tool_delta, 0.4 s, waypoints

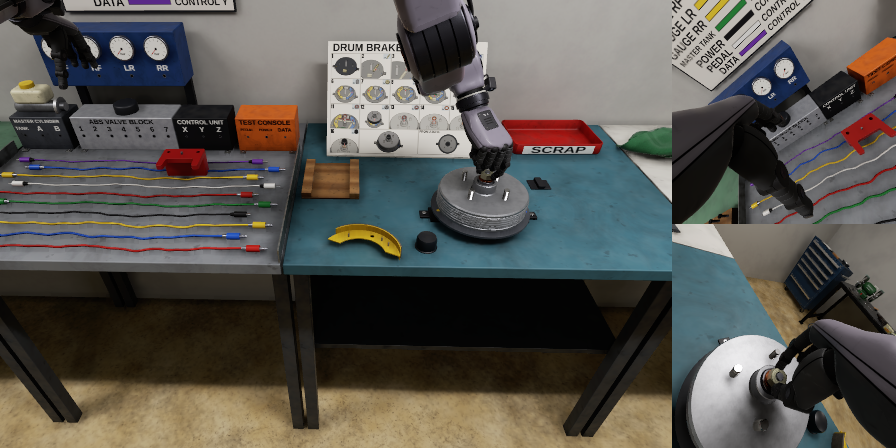R 315 515 814, 0 100 0, 51 0 -86, 7, tips 14 31 123, 22 62 125, 5 44 63, -12 41 56, -27 39 52. L -544 334 927, 0 100 0, -1 0 -100, 96, tips 15 12 123, 26 -105 124, 5 -106 125, -16 -106 122, -40 -102 103. Base. Camera 635, -1 63 78, 100 1 0

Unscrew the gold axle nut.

R501503500500501441493t507544475i496457471m500500500r500501499l500500500 L501500500 B500500500
